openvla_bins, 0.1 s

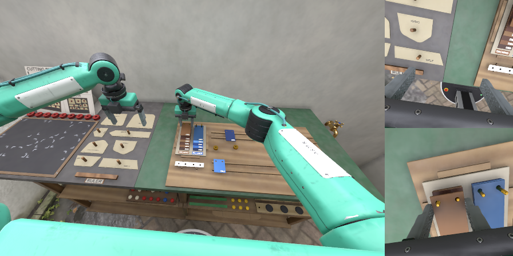R -34 -21 801, 1 69 72, 100 5 -6, 53. L -250 -25 543, 0 69 72, 100 5 -5, 110. Base. Camera 1449, 0 -69 -72

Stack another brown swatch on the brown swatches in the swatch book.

128 130 130 128 128 128 98 128 128 128 128 128 128 255 128 128 128
